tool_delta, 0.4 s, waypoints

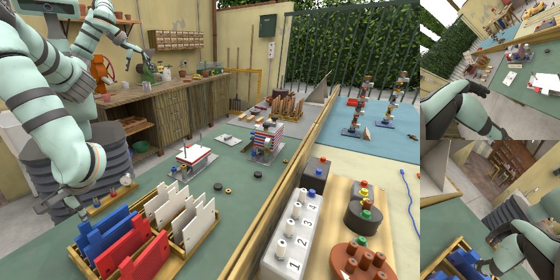R -337 367 359, 0 100 0, -82 0 57, 38, tips 12 14 104, 18 64 105, 3 64 105. L -320 85 925, -2 100 1, -86 -1 -52, 81, tips 13 10 103, 18 -89 104, 3 -90 105. Base. Camera 537, -1 44 90, 100 3 0

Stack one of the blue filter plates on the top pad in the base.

R500501506500500500494t500506500i500495500m500495500 L500500500 B500500500
